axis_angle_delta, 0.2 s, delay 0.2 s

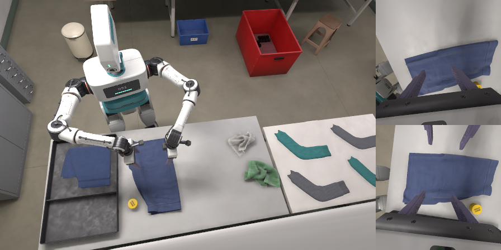R 513 -51 161, 4 18 -98, 97 -23 0, 85. L 553 117 162, -3 -16 -99, 97 -23 0, 85. Base. Camera 971 -19 1429, -39 23 -89, 39 92 7

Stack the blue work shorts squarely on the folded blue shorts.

right position: -0.1 -0.1 0.0; rotation: 0.46 -0.89 -0.05 0.2
left position: 0.1 -0.2 0.0; rotation: 0.00 0.00 -1.00 0.5
base: 0.0 0.0 1.3
